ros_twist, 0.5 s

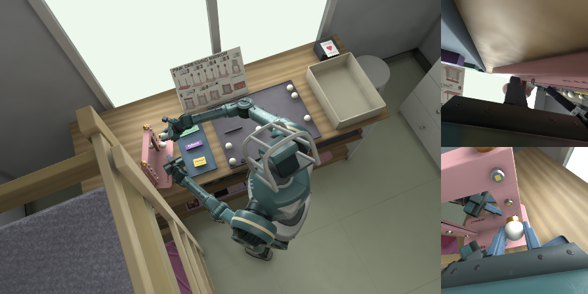R 687 -87 173, 63 32 -70, 44 -90 0, 35. L 653 -30 37, 72 -48 -51, 55 83 0, 0. Base. Camera -21 467 1800, 22 -35 -91, -90 -43 -6

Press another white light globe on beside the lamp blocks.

right_twist: {linear: {x: 0.000, y: -0.002, z: -0.005}, angular: {x: 0.00, y: 0.00, z: 0.00}}
right_gripper: {position: 0.001}
left_twist: {linear: {x: 0.000, y: 0.000, z: 0.000}, angular: {x: 0.00, y: 0.00, z: 0.00}}
left_gripper: {position: 0.000}
cmd_vel: {linear: {x: 0.000, y: 0.000}, angular: {z: 0.000}}
